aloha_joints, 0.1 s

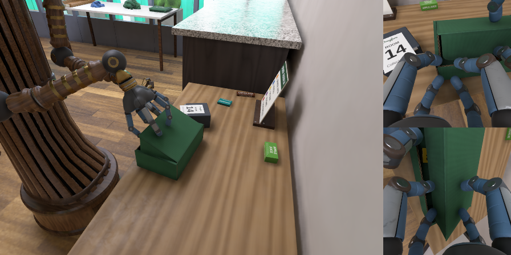R joints 43 22 -73 106 1 -87 85, 712 -126 929, 52 -7 -85, 51 -78 37, 77, tips 0 -47 179, 49 2 179, 2 50 179, -48 0 179. L joints 29 -11 -44 103 -7 -35 134, 681 23 874, 84 -21 -50, 17 -78 61, 37, tips 0 34 179, 34 7 179, 0 -23 176, -24 0 176. Torso joints 488. Base. Camera 1023 -760 1465, -20 77 -60, 96 28 3
[0.513, -0.200, -0.775, 1.804, -0.128, -0.614, 2.338, 0.19, 0.000, 0.034, 0.179, 0.034, 0.007, 0.179, 0.000, -0.023, 0.176, -0.024, 0.000, 0.176, 0.759, 0.377, -1.275, 1.857, 0.011, -1.527, 1.491, 0.39, 0.000, -0.047, 0.179, 0.049, 0.002, 0.179, 0.002, 0.050, 0.179, -0.048, 0.000, 0.179, 0.488, 0.000, 0.000, 0.000]

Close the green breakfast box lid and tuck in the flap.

[0.515, -0.191, -0.784, 1.810, -0.134, -0.660, 2.347, 0.18, 0.000, 0.033, 0.179, 0.033, 0.006, 0.179, 0.000, -0.023, 0.176, -0.024, 0.000, 0.176, 0.765, 0.366, -1.282, 1.853, 0.000, -1.521, 1.486, 0.32, 0.000, -0.047, 0.179, 0.045, -0.002, 0.178, -0.003, 0.045, 0.178, -0.045, 0.003, 0.178, 0.488, 0.000, 0.000, 0.000]
